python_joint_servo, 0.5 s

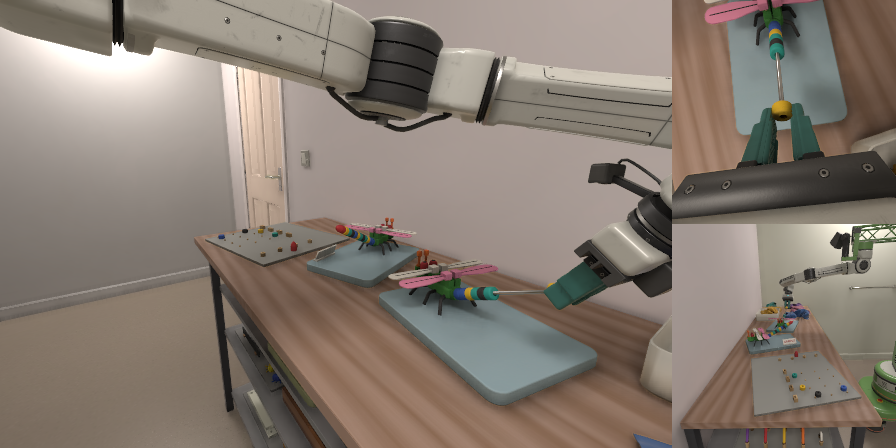R joints -20 83 99 58 -62 -105 46, 909 8 139, -6 60 -80, 99 10 0, 20. Torso joints 517. Base. Camera 518 -263 325, 27 94 -23, 96 -28 -1
arm.servo_j([-0.343, 1.440, 1.727, 1.005, -1.084, -1.829, 0.805])
arm.gripper.move(0.020)
torso.move(0.517)
base.move(0.000, 0.000, 0.000)

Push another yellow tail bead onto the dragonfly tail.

arm.servo_j([-0.373, 1.430, 1.733, 1.022, -1.073, -1.814, 0.810])
arm.gripper.move(0.013)
